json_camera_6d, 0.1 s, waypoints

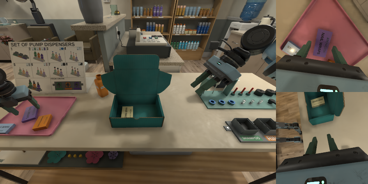R 234 -18 428, -58 65 50, -1 -62 79, 34. L -528 81 511, -9 67 74, 87 -31 39, 70. Base. Camera 1222, 0 -78 -62
{"right": {"position": [0.234, -0.018, 0.428], "rotation": [-0.815, -0.448, -0.366, -0.012, -0.619, 0.786], "gripper": 0.034}, "left": {"position": [-0.528, 0.081, 0.511], "rotation": [-0.484, -0.676, 0.556, 0.870, -0.305, 0.386], "gripper": 0.070}, "base": [0.000, 0.000, 0.000]}

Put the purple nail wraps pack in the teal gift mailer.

{"right": {"position": [0.234, -0.018, 0.428], "rotation": [-0.816, -0.448, -0.366, -0.012, -0.619, 0.786], "gripper": 0.034}, "left": {"position": [-0.529, 0.096, 0.524], "rotation": [-0.485, -0.673, 0.558, 0.870, -0.311, 0.381], "gripper": 0.070}, "base": [0.000, 0.000, -0.001]}
